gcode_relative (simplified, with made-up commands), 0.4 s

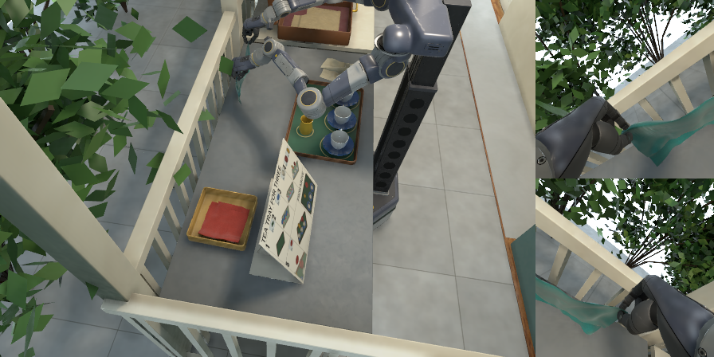R 662 -183 189, 21 0 -98, 98 -1 21, 0, tips 15 40 123, 17 54 124, 6 45 63, -10 43 56, -22 42 51. L 662 75 186, 25 -1 -97, -97 -2 -25, 0, tips 15 -39 124, 16 -54 125, 7 -45 63, -10 -43 56, -22 -42 51. Base. Camera 318 1333 1270, 9 -56 -82, -99 -16 0

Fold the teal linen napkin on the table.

T1 G91 G1 X1.4 Y-0.1 Z-1.2
M100 (base) 0.3 0.0 0.0
